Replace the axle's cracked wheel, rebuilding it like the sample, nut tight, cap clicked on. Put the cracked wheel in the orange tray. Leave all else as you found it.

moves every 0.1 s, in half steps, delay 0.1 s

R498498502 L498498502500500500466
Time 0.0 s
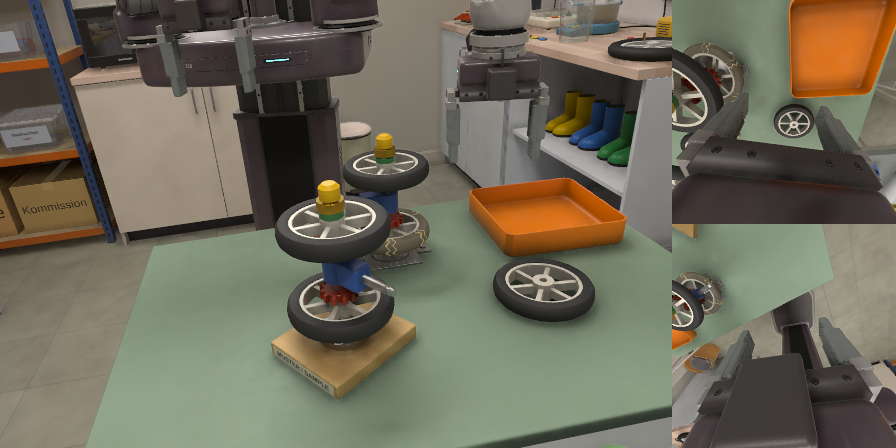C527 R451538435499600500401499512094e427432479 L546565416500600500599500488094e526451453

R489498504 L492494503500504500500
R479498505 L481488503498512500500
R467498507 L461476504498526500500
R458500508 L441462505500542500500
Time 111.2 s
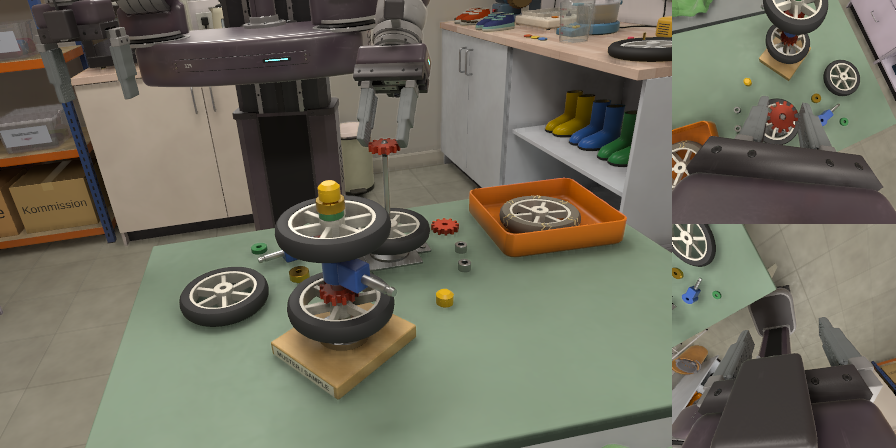C527 R406538442500600501401499512094e407427486 L509559416478577440406500534043e515447467

hold
hold
hold
L500514502
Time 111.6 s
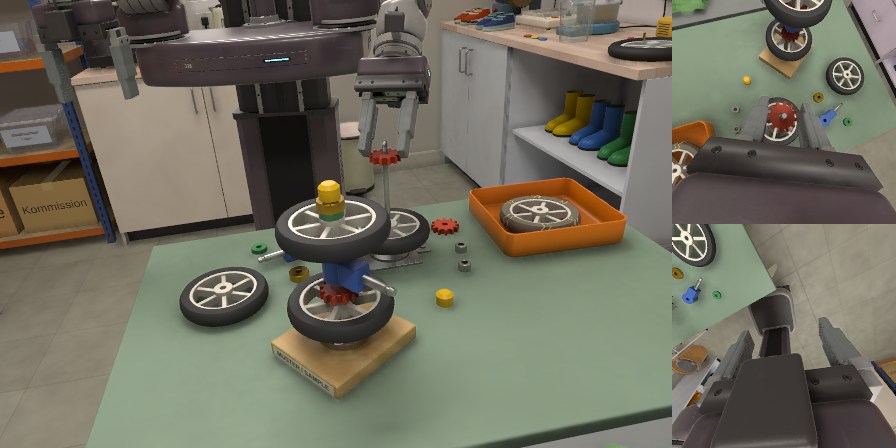C527 R406538442500600501401499512094e407427486 L509560416478576439406500534043e515449467

L500532502
L500554500
L500570502
L500572502
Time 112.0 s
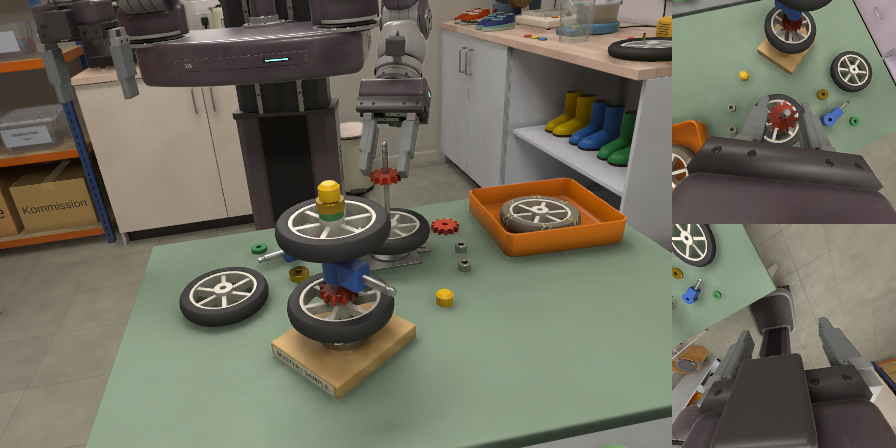C527 R406538441500600501401499512094e407427486 L508574416478576439406500535043e518459461

L502564502
L500548502
L500532502
L500518502
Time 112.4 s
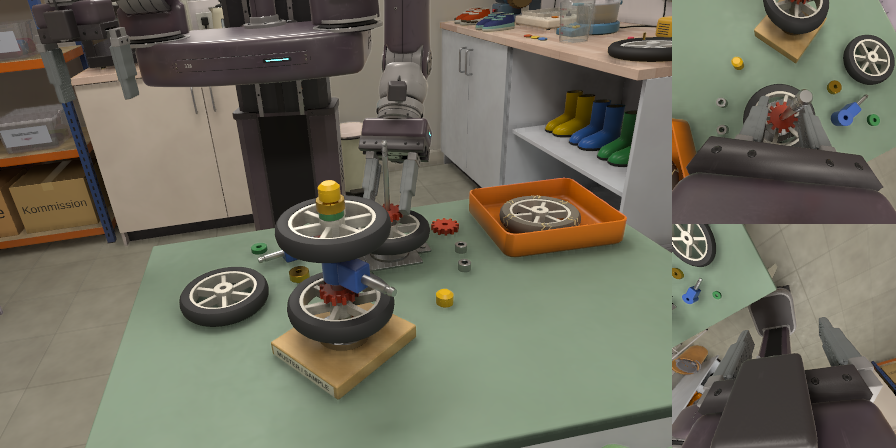C527 R406538441500600501401499512094e407427486 L509583416478576439406500535043e520470456

L500510502
L500504502
hold
hold
L500498502500500500510
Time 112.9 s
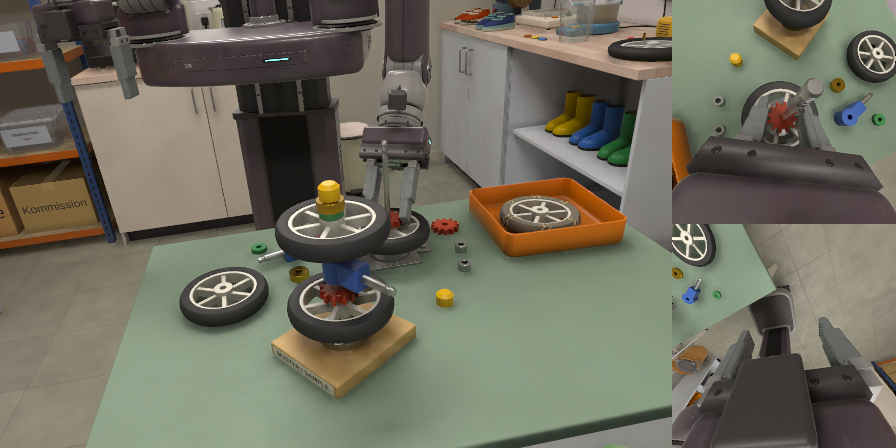C527 R406538442500600501401499512094e407427486 L509584416478576439406500535043e520471455

hold
L500494502
L500492502
L500484502
L501474504500502500500
